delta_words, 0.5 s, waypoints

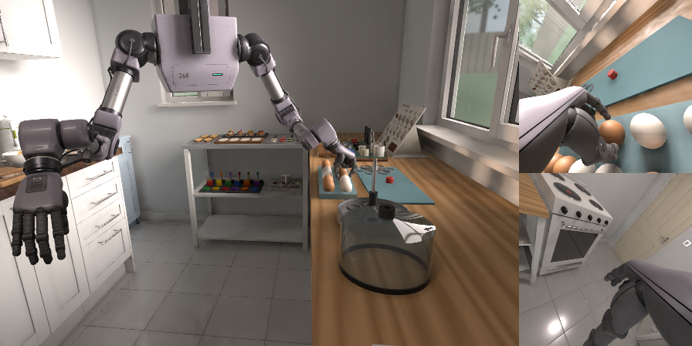R -408 290 579, 0 100 0, 37 0 -93, 96, tips 15 -12 123, 26 105 124, 5 106 125, -16 106 122, -40 102 103. L 333 375 1274, -3 98 17, -94 3 -34, 25, tips 15 -19 124, 23 -74 125, 5 -43 74, -11 -40 66, -27 -38 60. Base. Camera 1276, -1 27 96, 100 4 0

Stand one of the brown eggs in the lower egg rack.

R right 0 L down 1 away 1 tipaway 0 close 18t502486497i499512497m500500497r500500497l500500497 B500500500
